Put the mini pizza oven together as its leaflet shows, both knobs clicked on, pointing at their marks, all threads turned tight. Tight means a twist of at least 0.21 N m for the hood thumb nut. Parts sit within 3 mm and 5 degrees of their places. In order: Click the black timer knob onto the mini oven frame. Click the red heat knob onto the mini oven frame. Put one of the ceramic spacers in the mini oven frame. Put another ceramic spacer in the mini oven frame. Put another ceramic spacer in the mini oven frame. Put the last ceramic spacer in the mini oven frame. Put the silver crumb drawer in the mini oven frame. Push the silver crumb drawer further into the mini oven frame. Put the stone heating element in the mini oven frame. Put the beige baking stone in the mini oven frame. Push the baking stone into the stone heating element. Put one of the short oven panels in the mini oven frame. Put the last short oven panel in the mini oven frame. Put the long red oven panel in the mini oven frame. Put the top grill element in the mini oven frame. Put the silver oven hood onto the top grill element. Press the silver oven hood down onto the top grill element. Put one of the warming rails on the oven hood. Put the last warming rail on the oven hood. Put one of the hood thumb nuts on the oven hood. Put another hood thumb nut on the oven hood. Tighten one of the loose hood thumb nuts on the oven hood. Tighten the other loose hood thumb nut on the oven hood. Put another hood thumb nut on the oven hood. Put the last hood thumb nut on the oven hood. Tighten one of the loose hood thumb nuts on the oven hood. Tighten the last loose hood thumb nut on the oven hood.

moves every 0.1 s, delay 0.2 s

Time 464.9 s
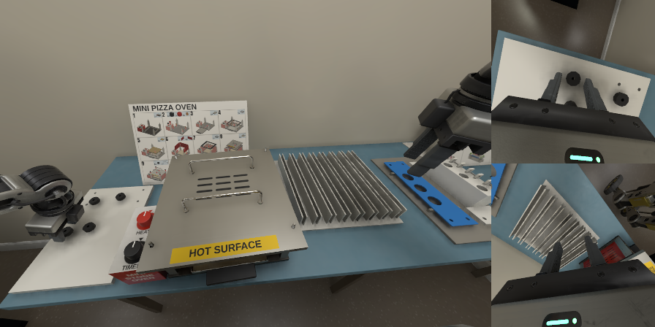C542 R587558315499600509454507412043e630530258 L372619311458590495488500599043e376538251 E492542

hold
L500500500500500500460
L500500500500500500460
L500500500500500500474
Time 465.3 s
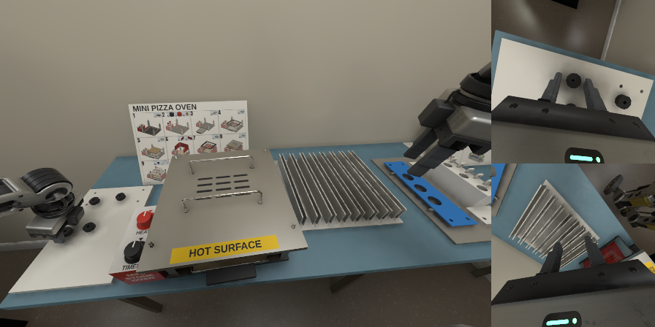C542 R587558315499600509454507412043e630530258 L371620311458590495489500599027e376538251 E492542

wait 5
L500494500
L500486500
L503475501500501500500
L509467503500503500500
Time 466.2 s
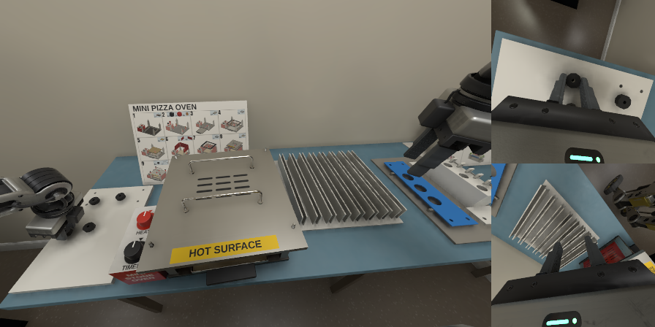C542 R587558315499600509454507412043e630530258 L371618311458590495489500599027e376537250 E492542

L520466508500508500500
L531469511500513500500e501489506
L540472515500517500500
L545473517499519500500
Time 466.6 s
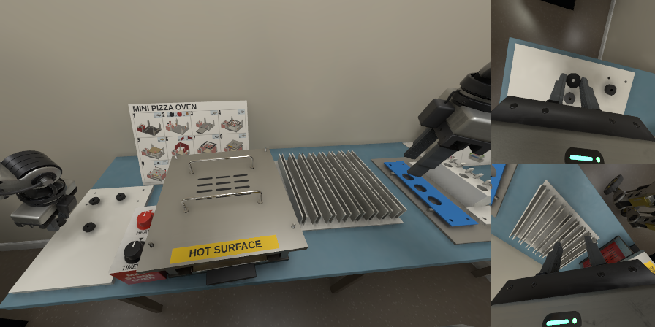C542 R587558315499600509454507412043e630530258 L378605313457591499497500600027e375534250 E492542

L547474518499520500500
L548474518500520500500
L548474517500520499500
L547473517500520500500e511486522
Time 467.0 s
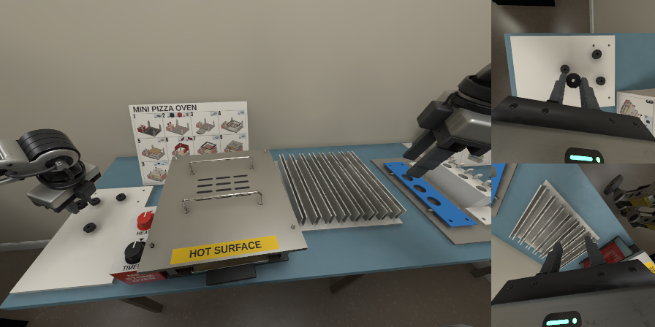C542 R587558315499600509454507412043e630530258 L397594320459590511526500597027e378531258 E492542

L547474517500520500500e514483524
L547475517500519500500
L547474517500519499500
L547475517500520500500
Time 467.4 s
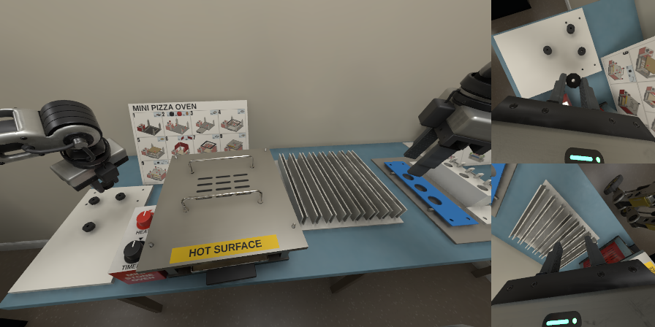C542 R587557315499600509454507412043e630530258 L418581327464590523553500585027e384524268 E492542

L549480517500520500500
L551486517500520500500
L553492518500520500500
L555497519500520499500
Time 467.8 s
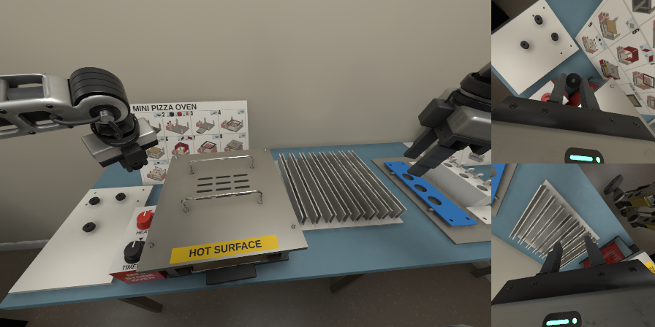C542 R587558315499600509454507412043e630530258 L441571335473590533578501563027e394519279 E492542

L554500518500520499500
L554500518501520500500
L554500518501520500500
L555500518500520500500
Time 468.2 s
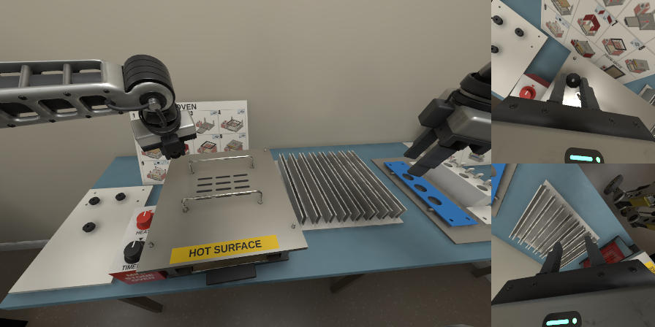C542 R587558315499600509454507412043e630530258 L462570342483591538592500540027e408519290 E492542

L556500518500521499500
L556500517501521499500
L555500517501520500500
L555500517500520500500
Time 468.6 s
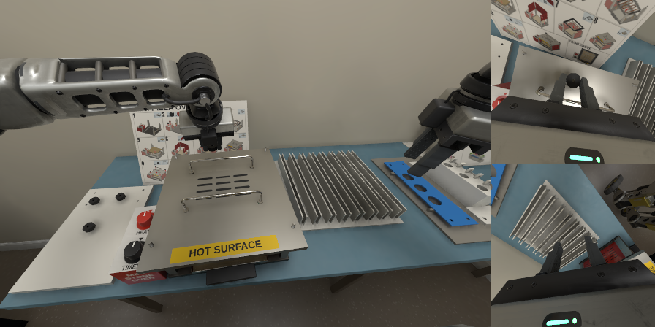C542 R587558315499600509454507412043e630530258 L486570349495591542599500511027e424520298 E492542

L554500517500520500500
L549501516501518499500
L539506512501514499500
L526510509501510500500
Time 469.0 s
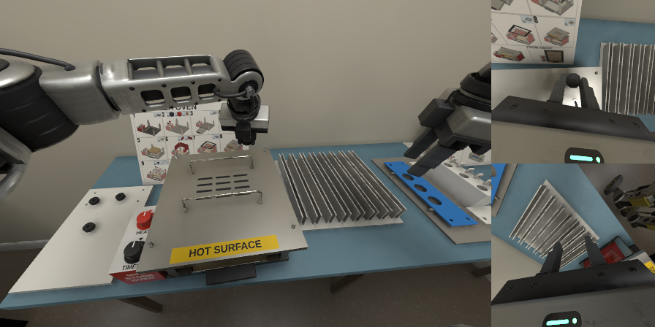C542 R587558315499600509454507412043e630530258 L510571356508591541598500481027e442522302 E492542

L513511505501505500500
L504509502
L500505500
hold
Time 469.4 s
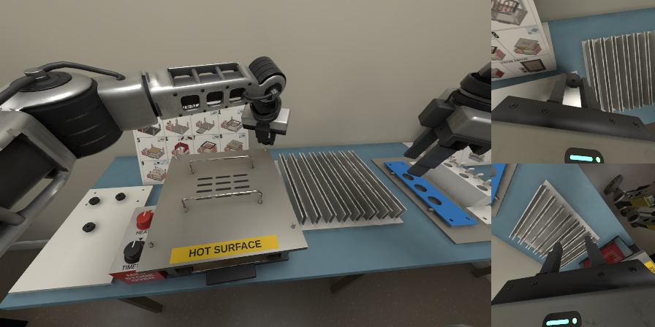C542 R587558315499600509454507412043e630530258 L520575359513590541595500469027e449525302 E492542

hold
hold
L499501501
L499502501
L500503501499500500500
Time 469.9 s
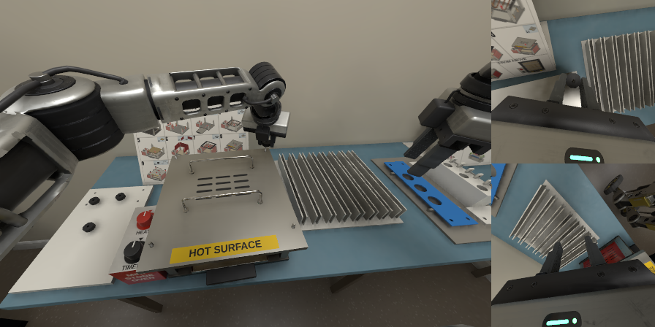C542 R587558315499600509454507412043e630530258 L520575359513590541595500469027e449525302 E492542

L500504501
L500505500
L500506500
L500505500
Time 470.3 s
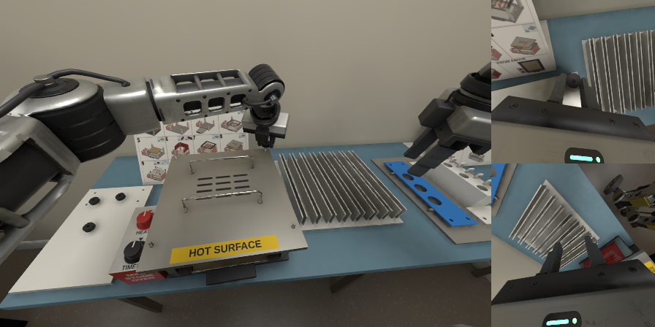C542 R587558315499600509454507412043e630530258 L520577359513591540595500469027e449526302 E492542

L500505500
L500506500
L500504501
L500503500500500500514
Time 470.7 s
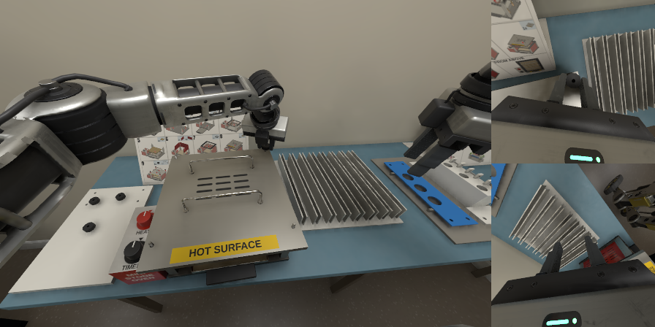C542 R587558315499600509454507412043e630530258 L520579359513591540595500469027e449527302 E492542

hold
hold
hold
hold
hold
